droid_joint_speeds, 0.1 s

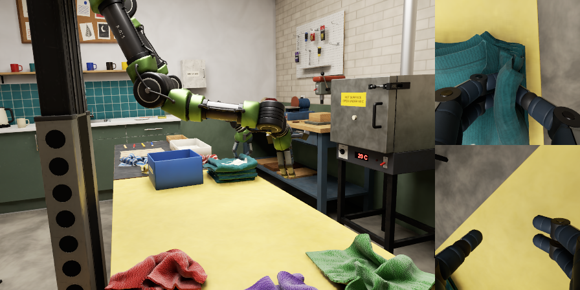R joints 17 17 65 63 -71 80, 640 -247 964, 31 25 -92, -40 -84 -36, 56, tips 0 -37 146, 12 36 147, -12 36 147. L joints 16 23 48 17 -41 150, 603 349 871, -11 1 -99, 99 -8 -11, 4, tips 0 9 144, 12 -12 146, -12 -13 146. Torso joints 836. Base. Camera 270 -1244 1227, 13 98 -17, 99 -14 -4

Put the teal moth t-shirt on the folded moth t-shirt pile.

[0.00, 0.00, 0.00, 0.00, 0.00, 0.00, 0.56, 0.000, 0.000, 0.000, 0.000, 0.000, 0.000, 0.000, 0.000, 0.000, 0.01, -0.09, 0.14, 0.03, 0.02, -0.03, 1.00, 0.000, 0.010, 0.000, 0.000, 0.000, 0.000, 0.000, 0.000, 0.000, 0.000, 0.000, 0.000, 0.00]
